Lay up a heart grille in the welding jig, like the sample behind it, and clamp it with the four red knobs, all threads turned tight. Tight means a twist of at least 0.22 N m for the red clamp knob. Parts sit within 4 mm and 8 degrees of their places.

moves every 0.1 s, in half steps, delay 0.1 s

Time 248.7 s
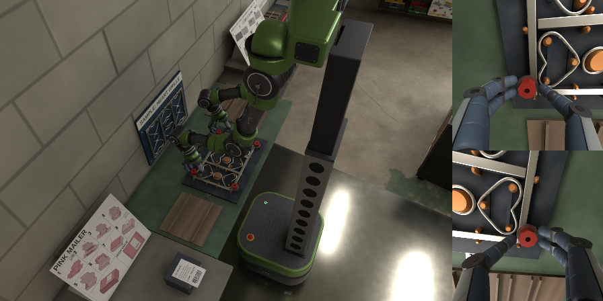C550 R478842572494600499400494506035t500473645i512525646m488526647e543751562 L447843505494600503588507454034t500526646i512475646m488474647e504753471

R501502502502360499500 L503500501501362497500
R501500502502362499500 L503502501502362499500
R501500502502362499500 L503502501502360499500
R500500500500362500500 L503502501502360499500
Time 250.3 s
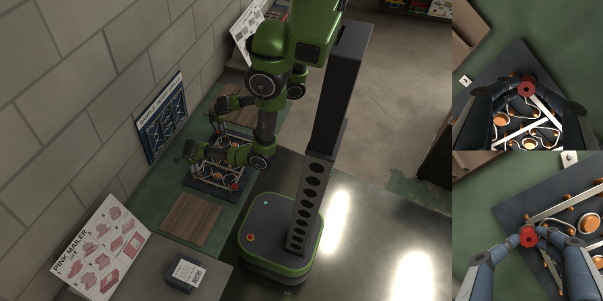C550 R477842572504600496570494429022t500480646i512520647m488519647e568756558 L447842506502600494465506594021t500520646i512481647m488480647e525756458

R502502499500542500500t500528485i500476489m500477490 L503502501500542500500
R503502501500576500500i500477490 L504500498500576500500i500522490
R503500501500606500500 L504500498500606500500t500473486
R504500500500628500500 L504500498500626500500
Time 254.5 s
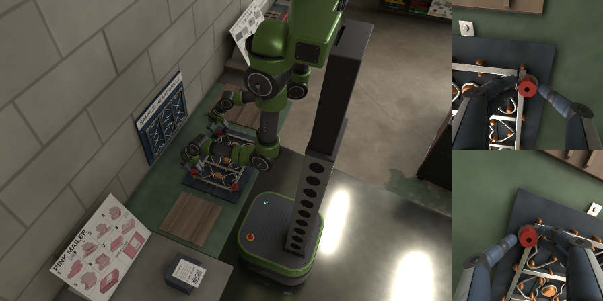C550 R477843571506600500600494499035t500474646i512526647m488526646e572756558 L447843505505600498410506542035t500527645i512474646m488474647e528756457

R502502499500474500500 L500500500500474500500
R502502499500446500500 L499500498500446500500
R502502499500416500500 L499500498500416500500
R502502499500398500500 L501502497500398500500
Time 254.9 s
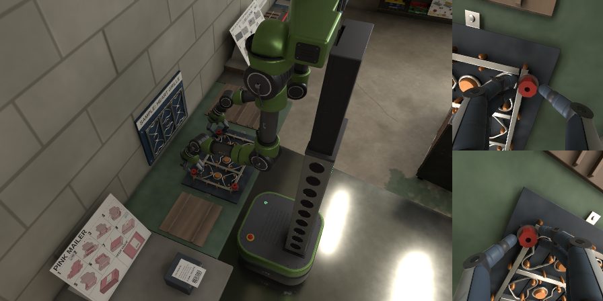C550 R478843571506600502598494518035t500474646i512526647m488526646e571756558 L447843505506600499403506524035t500527645i512474646m488474647e528756457

R501500497500384500500 L501502497500382500500
R501500497498372501500 L499502498500370500500
R501500497498364501500 L499500498498364501500
R500502500498360501500 L500500500498360501500
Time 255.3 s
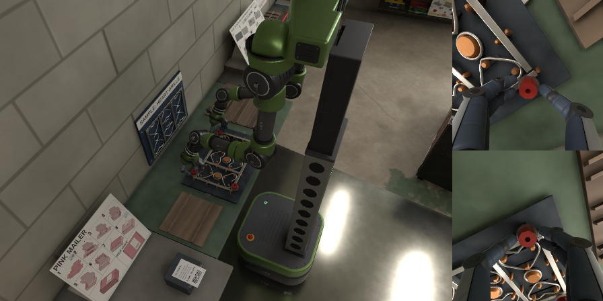C550 R478843571504600505563493577035t500474646i512526647m488526646e566756560 L447843505506600504411507455035t500527645i512474646m488474647e523756460

R500502500500358500500 L502500499498360501500
R503500501499358498500 L502502499499360498500
R504500500499360498500 L504502498499360498500
R504500500499360498500 L504500500499360498500
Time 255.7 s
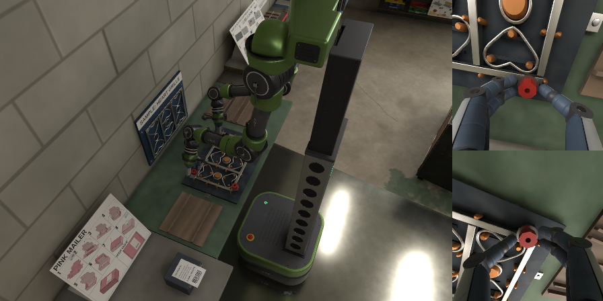C550 R478843571498600506483493598035t500474646i512526647m488526646e555755563 L447843505501600507475507404035t500526645i512474646m488474647e515755467

R503502501499360498500 L505502497499360498500
R502500499499360498500 L504500498499360498500t500501501
R503500501499360498500 L502500499499360498500
R503500501500360500500 L503500501499360498500
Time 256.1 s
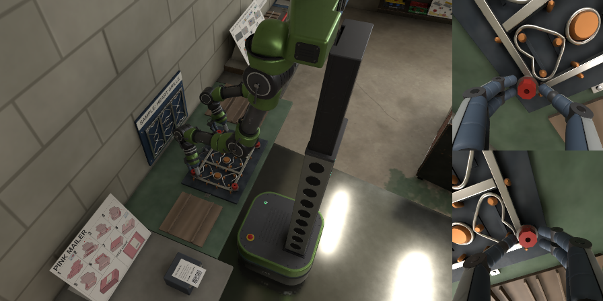C550 R478843571494600503415494552035t500474646i512526647m488526646e545752564 L447843505496600506556507417035t500527645i512474646m488474647e506753472

R503500501502360499500 L503502501501360497500
R500500500502360499500 L503500501502360499500
R500500500502360499500 L503500501500360500500
R503502501502360499500 L503500501500360500500
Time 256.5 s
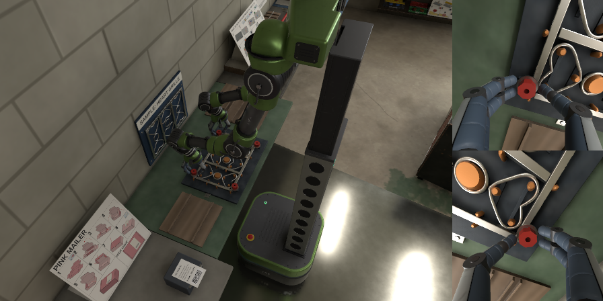C550 R478843572494600498405494471035t500474646i512526647m488526646e543752561 L447843505493600501599507487035t500526646i512474646m488474647e503753470

R503502501502360499500 L503502501502360499500
R501502502500360500500t500501500i500499500 L501500502502360499500t500498500m500501500
R501500502500372500500t500505500i500495500m500496500 L503500501502372499500t500494500i500505500m500505500
R500500500502394499500 L503500501502394499500
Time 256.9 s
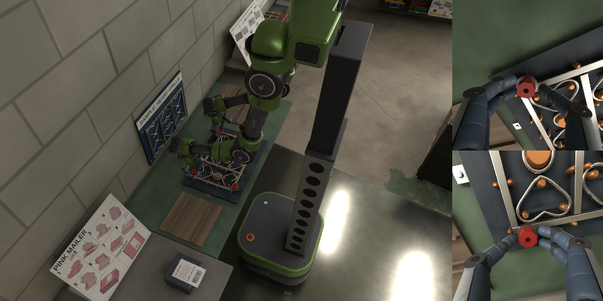C550 R478843572498600494458493409033t500475646i512525647m488526646e550754559 L447843506495600496575507565034t500526646i512474646m488474647e509755465

R502500499503428501500t500505500i500495500m500496500 L502500499502428499500t500494500m500505500
R502502499501462502500t500505500i500495500m500496500 L500502500500462500500t500494500i500505500m500506500
Rt500501500i500495500m500496500 Lt500494500m500506500
Ri500499500m500496501 L500502500t500494497i500504499m500505498
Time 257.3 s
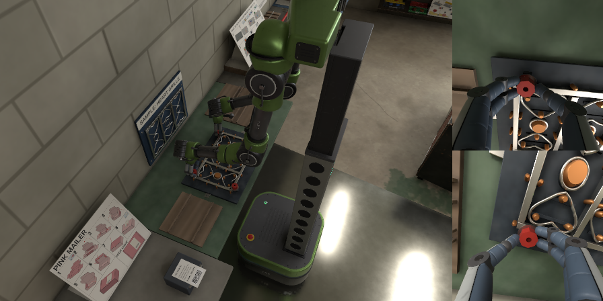C550 R478842572501600494498494400024t500480646i512520647m488521646e558755558 L447843506498600495543506590023t500519646i512480647m488479647e515756462

R502502499500500500500m500496500 Lt500483492i500512496m500513495
Ri500500499m500499500 Lt500474486i500520492m500521491
Rt500513495i500489496m500492497 Lt500472485i500521491m500523490
R500502500500504500500t500522491i500482494m500486494 L502500499501504502500i500521491
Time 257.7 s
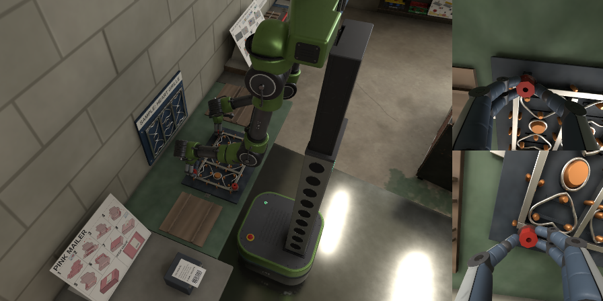C550 R478843572500600494499494400023t500479646i512520647m488519647e558755558 L447843506498600494542506590019t500517645i512481646m488481646e516756462

R502502499500518500500t500522491i500482494m500484494 L502500499501520502500
R502500499500536500500t500520491 L501500497500540500500
R502500499500558500500 L501500497500564500500
R502500499500574500500 L501500497500580500500
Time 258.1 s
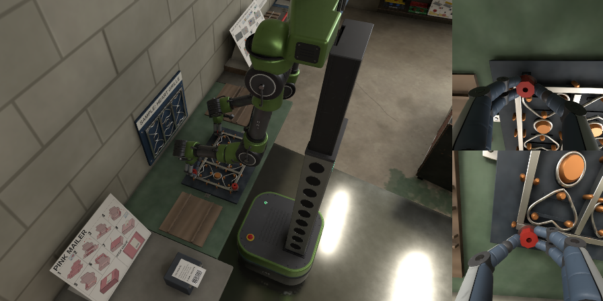C550 R478843572500600494486494401019t500482645i512519646m488517646e557755558 L447843506496600495555506583018t500517644i512482646m488481646e515756463

R504500498500584500500 L501500497500592500500
R504500498500588500500t500521491i500481493m500484494 L501500497500596500500
R502502499502588499500t500524489i500479492m500482493 L501500497499596498500
R501502497499588498500t500526487i500477491m500480491 L499500498499596498500
